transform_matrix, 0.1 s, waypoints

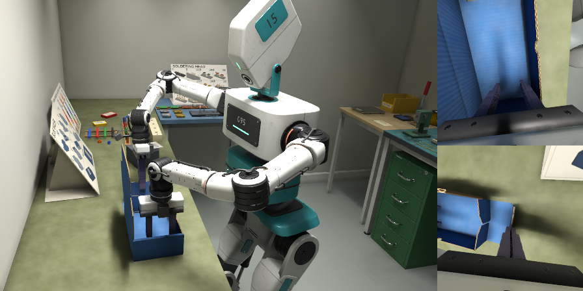R 414 -230 879, 4 19 -98, -18 -96 -20, 2. L 458 78 835, 0 -1 -100, -98 18 0, 55. Base. Camera 820 1014 1564, -47 -80 -36, -87 48 6
right matrix: 0.983 -0.181 0.036 0.414 -0.185 -0.963 0.194 -0.230 -0.001 -0.197 -0.980 0.879; gripper: 0.002
left matrix: -0.177 -0.984 -0.003 0.458 -0.984 0.178 -0.008 0.078 0.008 0.002 -1.000 0.835; gripper: 0.055
base: 0.000 0.000 0.000

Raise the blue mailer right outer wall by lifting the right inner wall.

right matrix: 0.982 -0.190 0.003 0.416 -0.190 -0.982 0.007 -0.223 0.001 -0.008 -1.000 0.892; gripper: 0.000
left matrix: -0.179 -0.984 -0.022 0.456 -0.984 0.179 -0.008 0.079 0.012 0.020 -1.000 0.824
